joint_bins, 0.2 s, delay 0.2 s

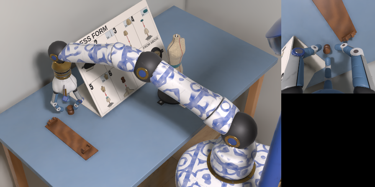R joints 9 62 12 42 -10 77 -1, 691 -49 60, -2 1 -100, 100 0 -2, 42, tips 0 -29 146, 25 14 146, -26 14 146. Torso joints 468. Base. Camera 7 972 1288, 26 -67 -70, -93 -36 0

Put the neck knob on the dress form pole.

128 128 128 127 128 128 128 75 128 128 128 128 128 128 128 128 128 128 128 128 128
